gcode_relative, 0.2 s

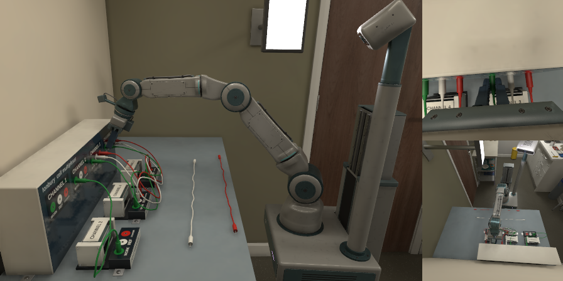R 755 -59 166, 43 4 -90, 9 -100 0, 11. Base. Camera 344 945 530, 4 -95 -32, -100 -5 2

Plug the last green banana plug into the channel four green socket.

G91 G1 X-8.9 Y-1.0 Z-1.0 A0.0 B1.6 C0.0 S0.0
